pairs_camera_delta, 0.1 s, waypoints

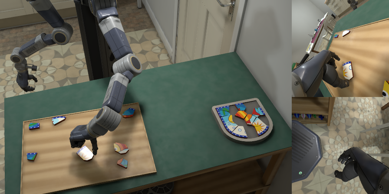R -654 -73 2037, 28 19 94, -39 92 -7, 32, tips 15 23 124, 21 70 125, 4 70 125, -12 70 122, -28 73 109. L -235 193 1331, -7 79 61, 90 32 -31, 53, tips 15 -1 125, 15 -93 125, 6 -44 74, -10 -40 66, -21 -39 59. Base. Camera 1984, -2 -68 -74

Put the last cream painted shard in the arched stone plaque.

R: position x=+0 y=+0 z=+0 rotation rx=-0.2 ry=+0.0 rz=+0.1 grip=-1 thumb thumb_x=+0 thumb_y=+0 thumb_z=+0 index index_x=+0 index_y=+0 index_z=+0 middle middle_x=+0 middle_y=+0 middle_z=+0 ring ring_x=+0 ring_y=+0 ring_z=+0 little little_x=+0 little_y=+0 little_z=+0 | L: position x=+0 y=+1 z=+1 rotation rx=-0.2 ry=+0.1 rz=+0.1 grip=-1 thumb thumb_x=+0 thumb_y=+0 thumb_z=+0 index index_x=+0 index_y=+0 index_z=+0 middle middle_x=+0 middle_y=-1 middle_z=-1 ring ring_x=+0 ring_y=+0 ring_z=+0 little little_x=+0 little_y=+0 little_z=-1 | base forward=+0 left=+0 turn_left=+0.0
